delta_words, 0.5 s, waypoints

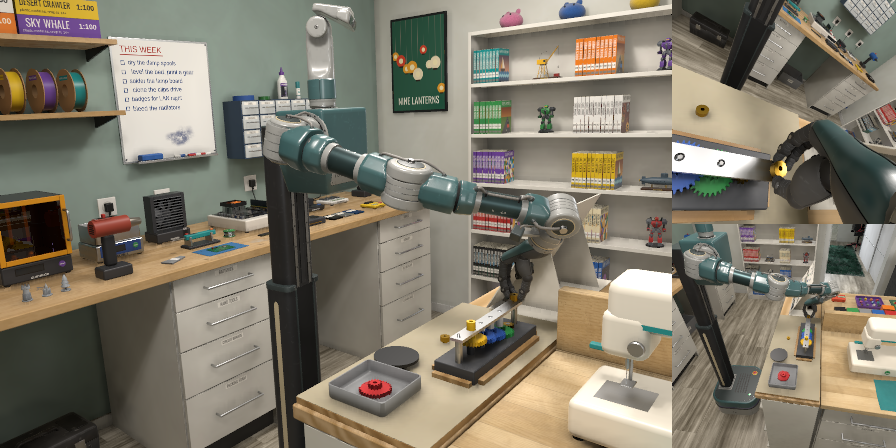R 387 435 1224, -1 100 0, -45 0 89, 12, tips 13 33 123, 24 62 126, 6 59 124, -10 40 60, -21 40 54. Base. Camera 550, -1 20 98, 100 5 0

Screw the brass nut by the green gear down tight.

R left 1 down 1 near 1 cw 57 close 12t505519494i497488496m500494497r500501497l500501498 B500500501
